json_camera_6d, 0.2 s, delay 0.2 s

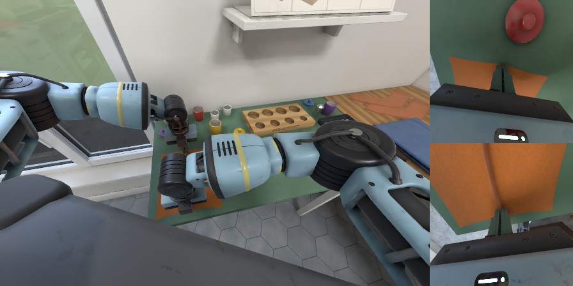R -81 201 459, 0 65 76, 98 -14 12, 2. L -123 30 603, 0 64 77, 98 -14 11, 2. Base. Head 15 50. Camera 495, 0 -64 -77
{"right": {"position": [-0.081, 0.201, 0.459], "rotation": [-0.186, -0.750, 0.634, 0.983, -0.140, 0.122], "gripper": 0.002}, "left": {"position": [-0.123, 0.030, 0.603], "rotation": [-0.182, -0.755, 0.630, 0.983, -0.141, 0.114], "gripper": 0.002}, "base": [0.000, 0.000, 0.000], "head": [0.260, 0.873]}

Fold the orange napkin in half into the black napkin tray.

{"right": {"position": [-0.081, 0.186, 0.442], "rotation": [-0.185, -0.749, 0.636, 0.983, -0.140, 0.121], "gripper": 0.000}, "left": {"position": [-0.124, 0.015, 0.585], "rotation": [-0.182, -0.753, 0.632, 0.983, -0.140, 0.116], "gripper": 0.001}, "base": [0.000, 0.000, 0.000], "head": [0.263, 0.873]}
